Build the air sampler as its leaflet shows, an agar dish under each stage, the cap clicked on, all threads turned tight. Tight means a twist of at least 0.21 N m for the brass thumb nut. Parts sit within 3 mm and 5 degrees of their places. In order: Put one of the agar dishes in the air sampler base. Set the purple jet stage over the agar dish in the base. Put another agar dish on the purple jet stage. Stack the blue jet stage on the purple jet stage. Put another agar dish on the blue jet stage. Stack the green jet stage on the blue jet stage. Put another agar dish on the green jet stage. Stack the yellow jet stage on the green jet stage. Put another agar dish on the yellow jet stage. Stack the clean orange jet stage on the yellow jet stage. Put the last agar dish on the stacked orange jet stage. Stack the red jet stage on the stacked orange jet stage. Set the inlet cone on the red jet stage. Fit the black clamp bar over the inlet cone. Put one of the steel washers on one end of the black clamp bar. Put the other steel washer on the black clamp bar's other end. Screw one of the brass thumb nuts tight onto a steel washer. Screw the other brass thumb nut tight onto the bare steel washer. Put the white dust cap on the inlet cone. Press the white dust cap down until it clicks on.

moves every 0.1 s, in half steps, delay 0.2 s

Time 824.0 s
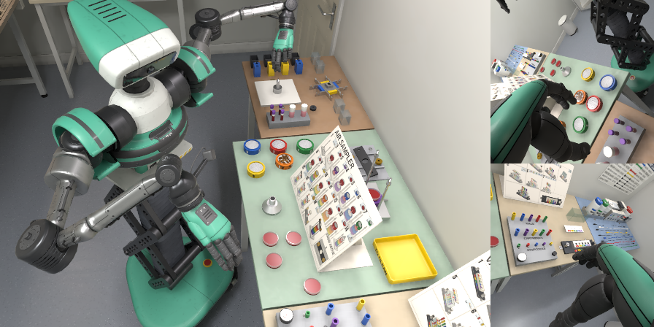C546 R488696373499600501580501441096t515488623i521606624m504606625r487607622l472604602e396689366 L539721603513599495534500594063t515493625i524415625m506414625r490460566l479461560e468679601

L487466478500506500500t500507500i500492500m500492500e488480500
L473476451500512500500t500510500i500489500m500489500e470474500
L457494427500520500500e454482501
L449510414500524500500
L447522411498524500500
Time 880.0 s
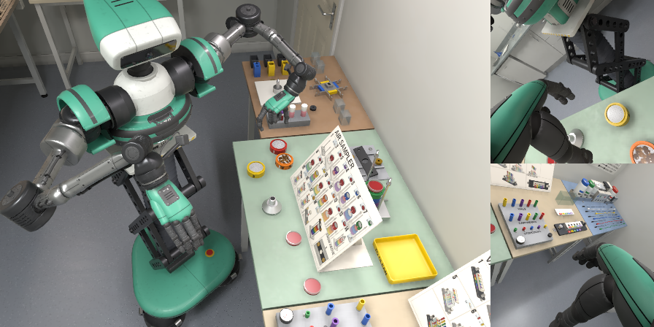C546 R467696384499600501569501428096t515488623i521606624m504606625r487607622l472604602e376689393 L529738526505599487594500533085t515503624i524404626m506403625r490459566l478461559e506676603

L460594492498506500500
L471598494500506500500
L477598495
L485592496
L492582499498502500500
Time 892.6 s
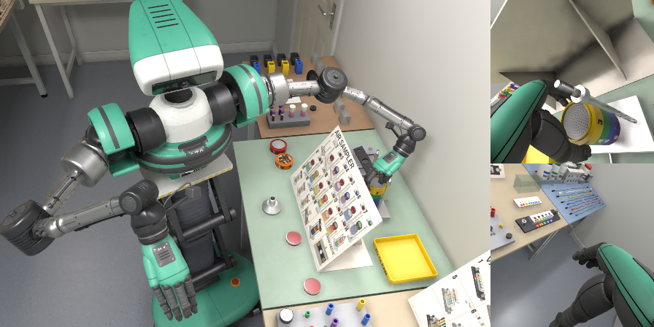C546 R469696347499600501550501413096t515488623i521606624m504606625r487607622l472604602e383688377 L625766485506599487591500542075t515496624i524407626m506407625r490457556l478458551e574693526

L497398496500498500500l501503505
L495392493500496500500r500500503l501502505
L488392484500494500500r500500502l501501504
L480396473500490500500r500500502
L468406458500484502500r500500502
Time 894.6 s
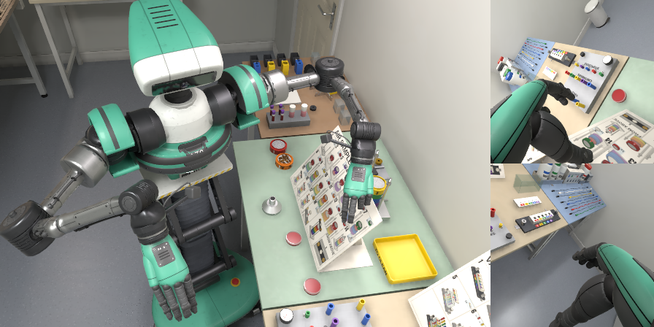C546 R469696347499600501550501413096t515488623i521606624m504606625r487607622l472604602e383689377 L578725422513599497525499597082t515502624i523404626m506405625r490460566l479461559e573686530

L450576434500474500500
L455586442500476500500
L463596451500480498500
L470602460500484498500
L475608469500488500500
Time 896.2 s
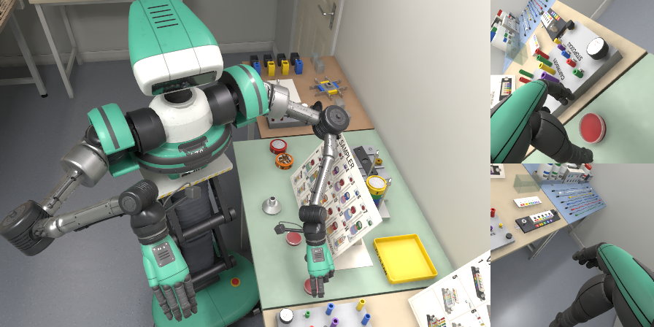C546 R469696347499600501550501413096t515488623i521606624m504606625r487607622l472604602e383689377 L560782397514599501491500600082t515502624i523404626m506405625r490460566l479461559e574712500

L505548503t500494500i500503500m500505500
L502528502t500496500i500503500m500504500
L500520500i500503500
L500514500i500503500
L498508500i500499500
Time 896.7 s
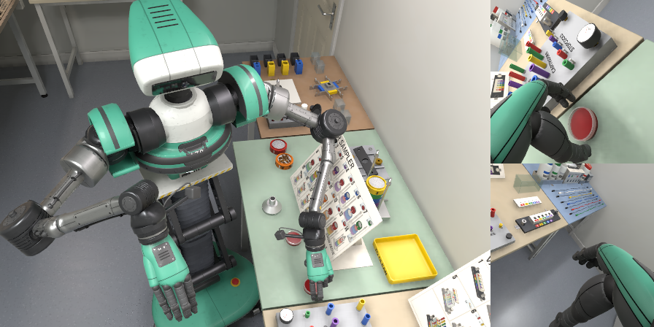C546 R469697347499600501550501413096t515488623i521606624m504606625r487607622l472604602e383689377 L561791397514599502491500600071t516495624i523408626m506411625r490460566l479461559e573715499

Lt500494500i500501500m500503500r500500499l500500499
L500500500t499500500i500502500m501500500r500500501l501500500
hold
Lt500498500i500501500m500503500r500500501l500500501
Lt500495500i500504500m500505500
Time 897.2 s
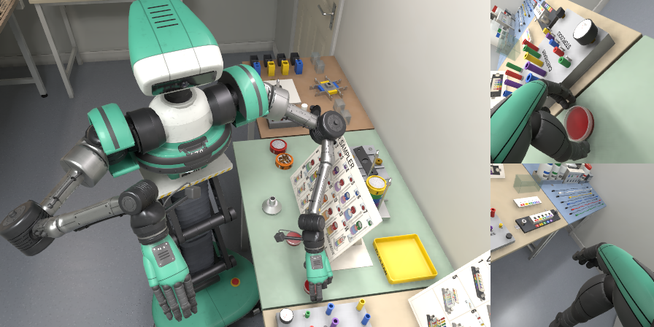C546 R469696347499600501550501413096t515488623i521606624m504606625r487607622l472604602e383689377 L561793397514599502491500600064t515492624i523412626m506413625r490460566l479461559e572716498

Lm500505500
Lt500496500m500505500
Lt500496500i500504500m500505500
Lt500496500i500504500m500505500
Lt500501500i500504500m500501500
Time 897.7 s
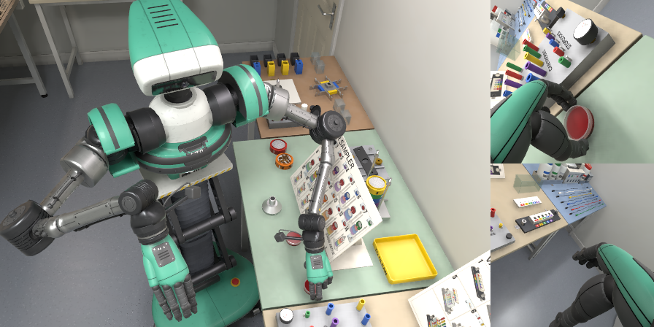C546 R469696347499600501550501413096t515488623i521606624m504606625r487607622l472604602e383689377 L561793397514599502491500600055t515487624i523416626m507420625r490460567l478461560e572716498

Li500505500
Li500505500
Li500505500
Lt500495500i500501500m500502500r500500499l500500499
Lt501489499i500502499m500505499r500500497l501500498
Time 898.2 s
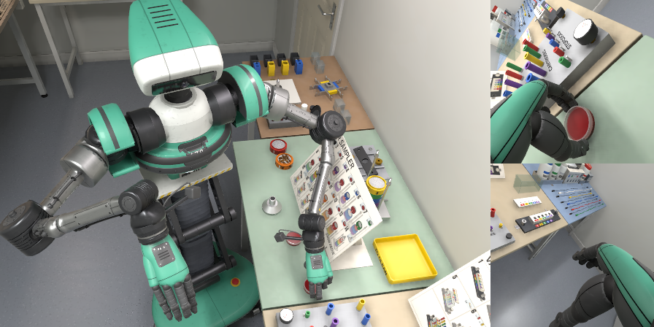C546 R469696347499600501550501413096t515488623i521606624m504606625r487607622l472604602e383689377 L561793397514599502491500600052t515489624i523422626m507421625r490460567l478461560e572716498

Lt501484498i500505499m500507498l501500497
Lt501487499r500500497
L500496500t501487498i499508499m499507498r500500497l501500497
L500478500r500500497
L502454502m500507499r500500497l501500498
L503430504r500500497l500500498
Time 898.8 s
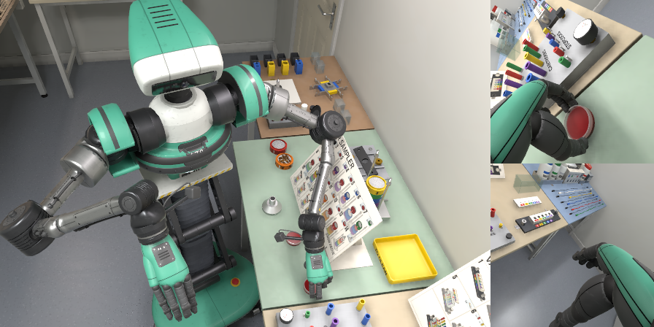C546 R469696347499600501550501413096t515488623i521606624m504606625r487607622l472604602e383689377 L561793397514599502491500600049t515486624i524422625m506423625r490460562l479461556e572716499

L505412505500502500500
L508400511500506500500t500486499r500499497l500499498
L510396515500506500500
L515394520500508500500e512446531
L520396527502512502500r499499499l500499499
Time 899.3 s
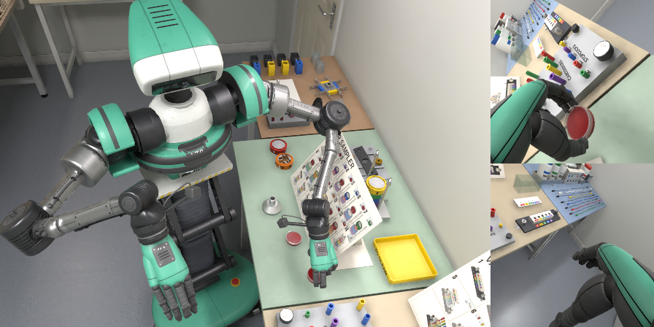C546 R469696347499600501550501413096t515488623i521606624m504606625r487607622l472604602e383689377 L562773399514599501493500600049t515486624i523422625m507423625r490460558l479461553e575708503

L527400534502514502500
L530404540500516500500
L537408547500520500500r500498499l500499499
L542416555500522502500
L547424562500524502500
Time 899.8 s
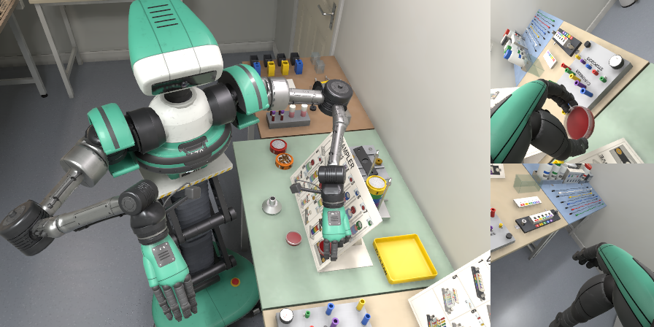C546 R469697347499600501550501413096t515488623i521606624m504606625r487607622l472604602e382688377 L567746407514599499504500600049t515486625i523422625m507423625r490459557l479459552e577695514

L552432567500526500500
L557440573502530500500
L559448576502532502500
L562458580500532502500
L565466584500534500500
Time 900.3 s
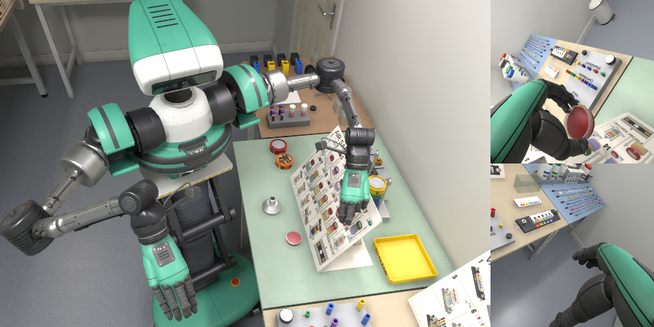C546 R469696347499600501550501413096t515488623i521606624m504606625r487607622l472604602e382688377 L578728422514599496525500597049t515486625i523422625m507423625r490457556l478458551e572685531

L567472585500534500500
L569480587500534502500
L569488587502536502500
L569494589502536500500
L567500589502536500500
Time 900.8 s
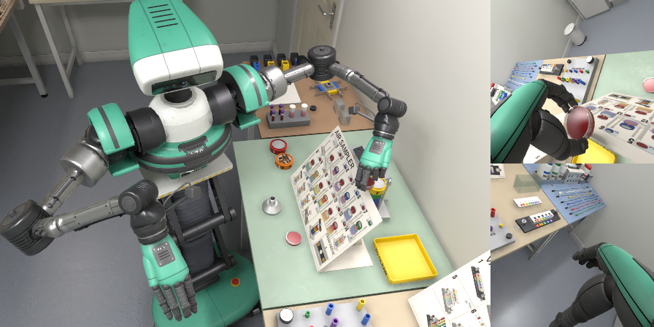C546 R469696347499600501550501413096t515488623i521606624m504606625r487607622l472604602e382688377 L596717446512599491556501583048t515486625i523422625m507423625r490457556l478458551e567681540

L567508589502536500500
L565524586502534500500
L562542580502532500500
L552566569502528502500
L544584556502522500500
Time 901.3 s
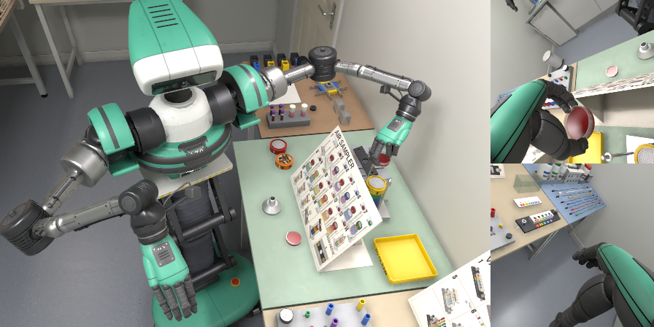C546 R469696347500600501550501413096t515488623i521606624m504606625r487607622l472604602e382688377 L613718470509599488580500560048t515486625i523422625m507423625r490457556l478458551e568681539

L532598542504516499500
L520602529502512500500
L511596519
L505586509502502498500
L503568504
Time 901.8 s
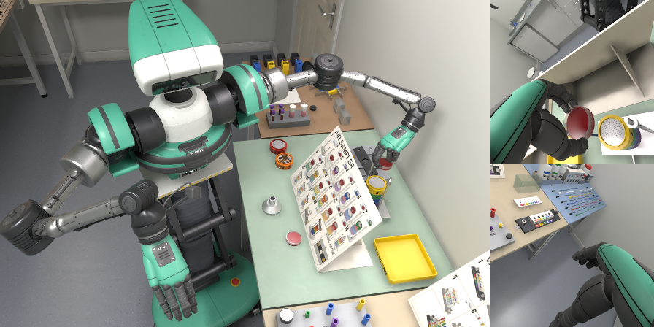C546 R469696347499600501550501413096t515488623i521606624m504606625r487607622l472604602e382688377 L623740483506599487590501544048t515486625i523422625m507423625r490457556l478458551e572686533

L500548502
L500524502500500500500
L498508500
hold
Lt502486498
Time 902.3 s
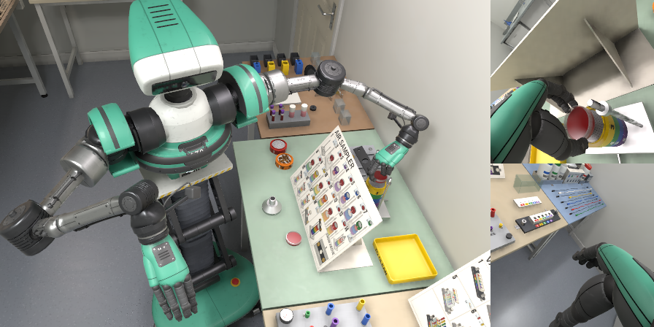C546 R469696347499600501550501413096t515488623i521606624m504606625r487607622l472604602e382688377 L624757485506599487590500543048t515486625i523422625m507423625r490457556l478458551e573689530

L500500500
L500514500
L500528500
L500528500
L500520502
